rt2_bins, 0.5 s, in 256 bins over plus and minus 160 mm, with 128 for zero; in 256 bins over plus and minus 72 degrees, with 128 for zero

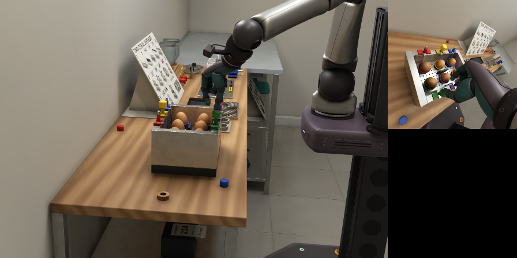R 444 253 200, 0 0 -100, 65 -76 0, 15, tips 15 26 124, 15 69 126, 6 44 72, -10 40 63, -22 40 56. Base. Camera 375 1628 593, 8 -94 -33, -99 -10 3

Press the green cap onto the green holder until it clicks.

0 128 126 110 128 128 128 214 128 128 128 128 128 128 128 128 129 128 128 130 129 128 130 128 128 128
